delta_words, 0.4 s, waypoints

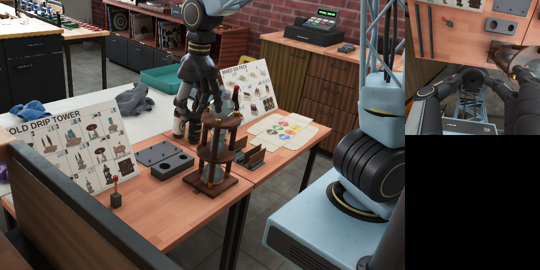R 13 417 938, -1 100 -1, 58 1 82, 43, tips 0 -34 176, 30 95 176, 0 33 178, -30 95 177. Base. Camera 772, 5 46 89, 99 -10 0

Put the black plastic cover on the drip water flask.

R right 49 up 82 away 78 cw 6 close 15t500512497i500500500m500479494r500501500 B500500500
